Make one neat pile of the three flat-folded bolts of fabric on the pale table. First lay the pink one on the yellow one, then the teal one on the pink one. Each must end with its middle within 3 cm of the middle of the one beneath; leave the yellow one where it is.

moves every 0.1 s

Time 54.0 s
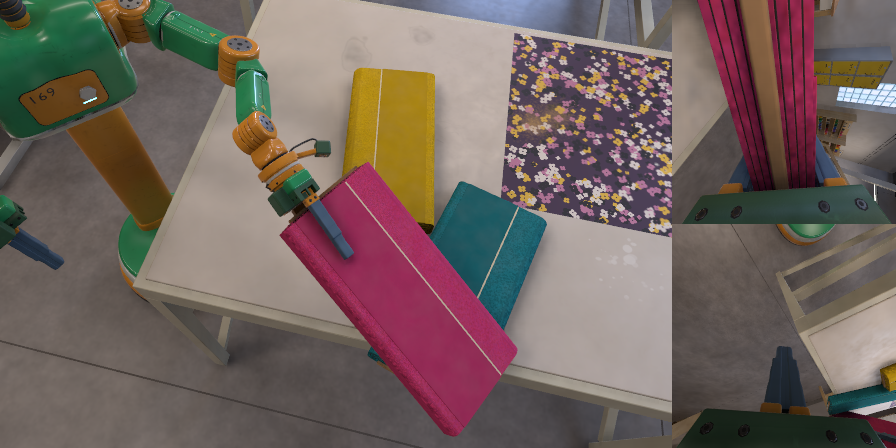C563 R384695328537591485571483569000e310642340 L509670322558542430539410479043e461656413

L477497502505504502500
L478497502505504502500
L479498503505504502500
L481498503505504502500
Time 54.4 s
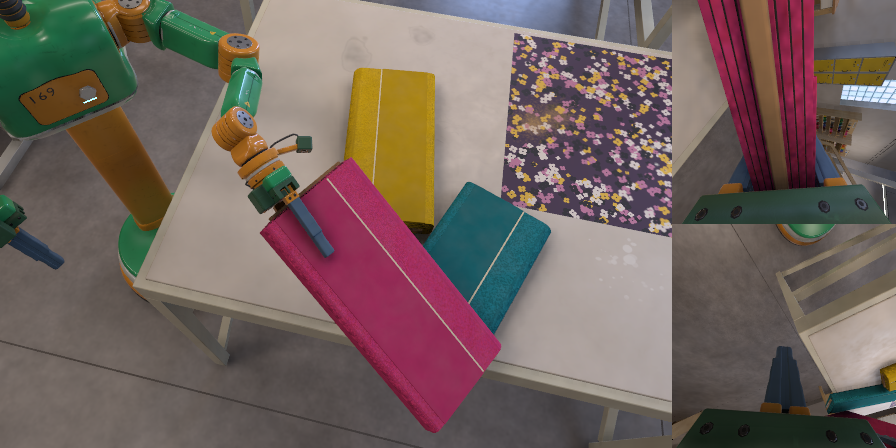C563 R384695328537591485571483569000e310642340 L502669322558544431538411475043e461655413

L483498503505504502500
L488499502
hold
hold
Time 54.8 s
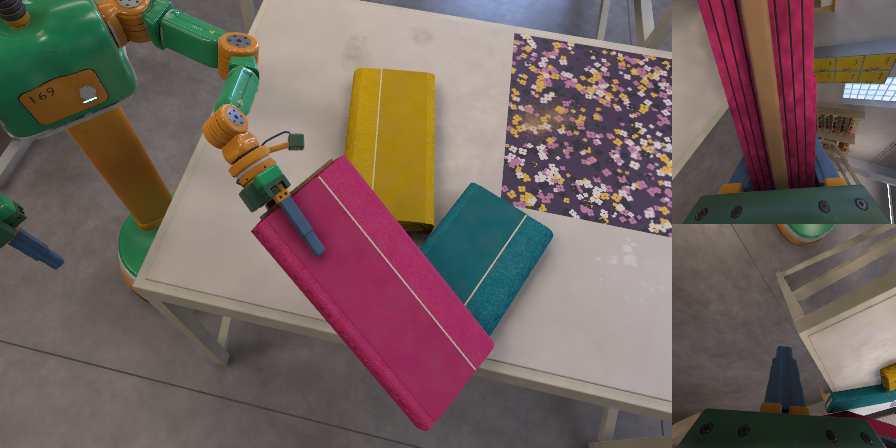C563 R384695328537591485571483569000e310642340 L499668323558545432538411473043e461654413

L499501494501500500500
L502501487499497497500
L505499484499497496500
L506495486499498495500
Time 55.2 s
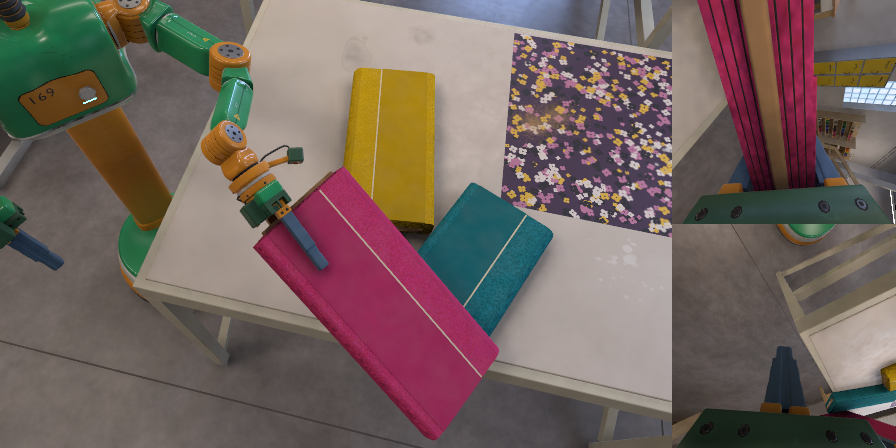C563 R384695328537591485571483569000e310642340 L501671317560546434538412473044e458654408

L507494488499499496500
L508494490499498496500
L504494494500497497500
L500494498501497498500
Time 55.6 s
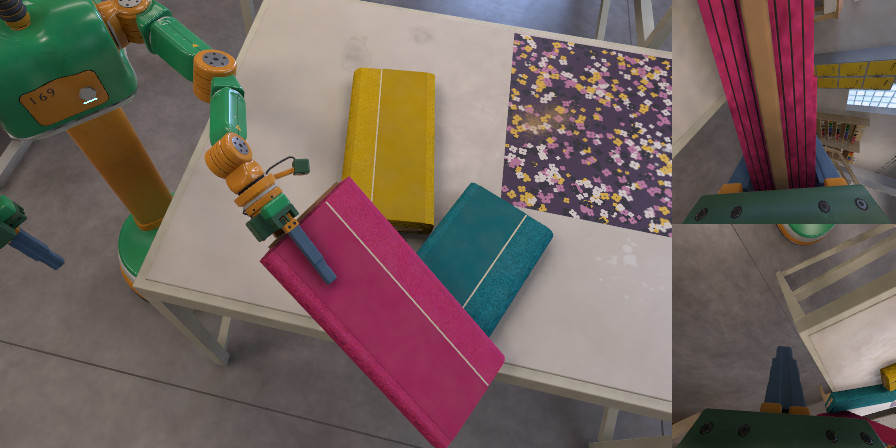C563 R384695328537591485571483569000e310642341 L503671313560548436540413472044e452652400

L497494500501499499500
L494496502501500500500
L490497504501501501500
L484497504501502501500
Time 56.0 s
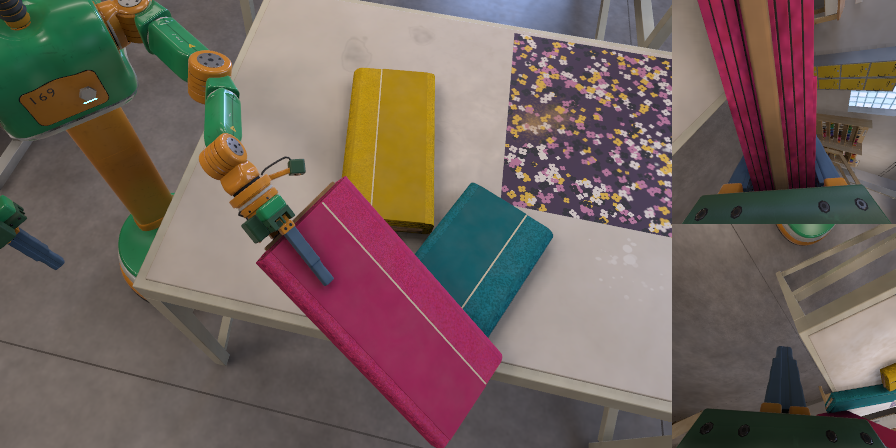C563 R384695328537591485571483569000e310642341 L501670312561549438541413471043e451651399

L479498505502503500500
L476498505503503500500
L474500505504503500500
L473500506505504500500
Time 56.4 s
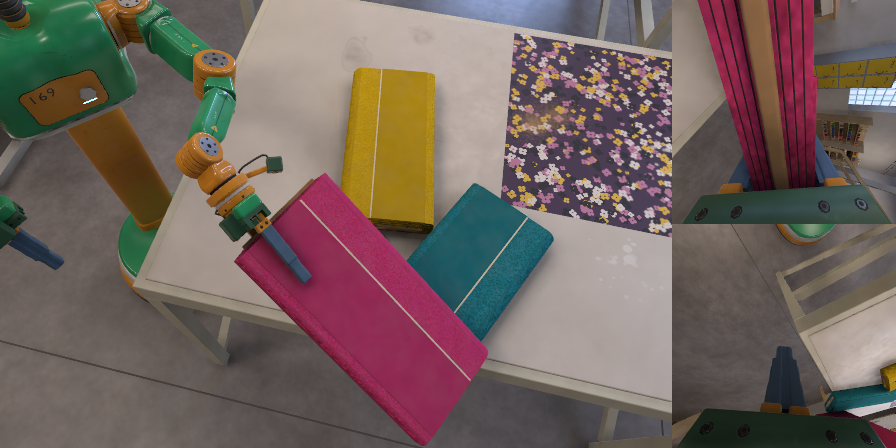C563 R384695328537591485571483569000e310642341 L493670313563548439537412469043e452652400

L472501507505504501500
L473502506505504501500
Re502500499 L474503506506504500500e497493497
L474503507506504500500e498493496
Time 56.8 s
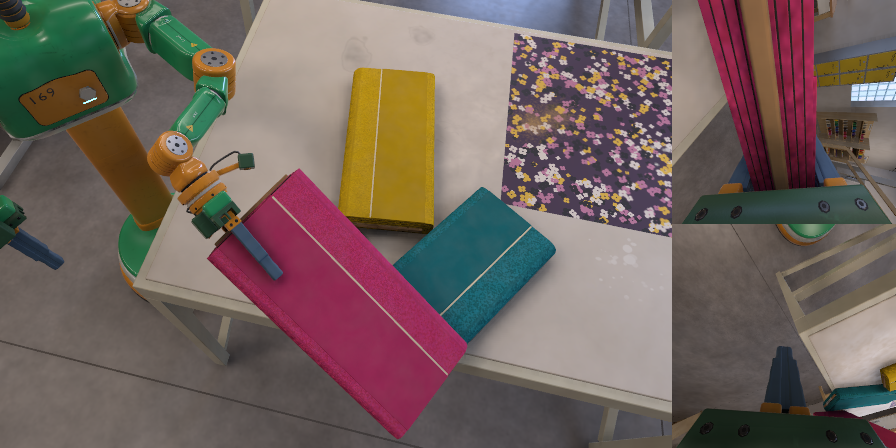C563 R384695328537591485571483569000e310642341 L483670315564548440533413464043e453652401

L476503508505504501500
L478503508505503502500
L483502506505503502500
L487502505
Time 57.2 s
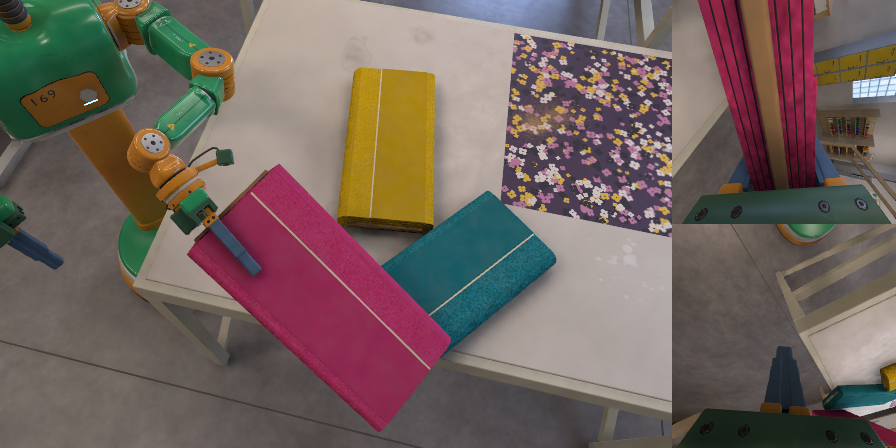C563 R384695328538591485570483569000e310643341 L475670317564548441530413461043e452652400

L491502504
hold
hold
hold
L497498501501500500500
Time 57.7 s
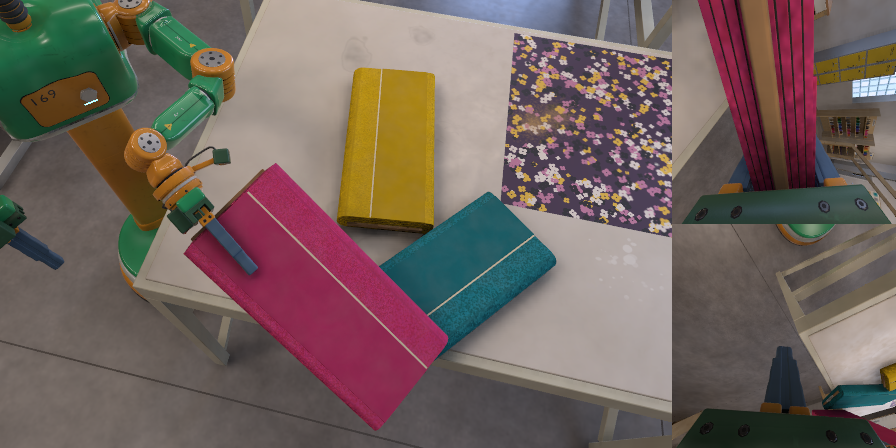C563 R384695328538591485570483569000e310643341 L474671317564548440529413461043e452652400

L498497500498499497500
L505497499497499496500
L513498498496500496500
L518501497496499496500
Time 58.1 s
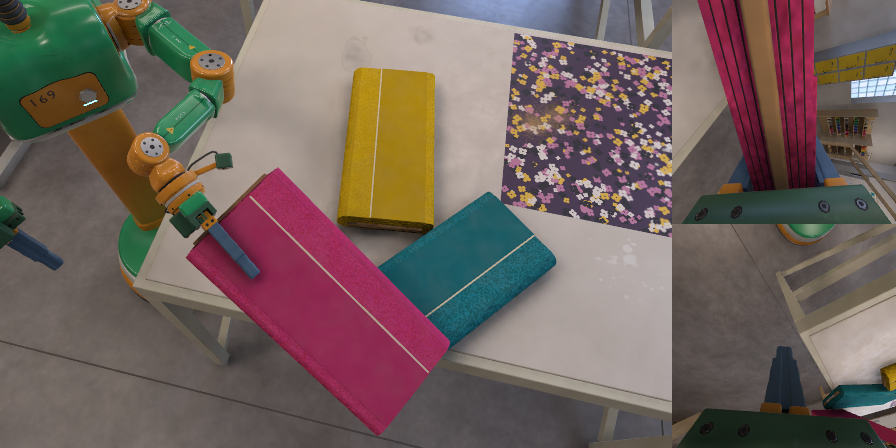C563 R384695328538591485571482569000e310643341 L476672315564547439530412463044e453653401

L517502498498497496500
L510500500500497497500
L502496502500498499500
L498496504501498501500
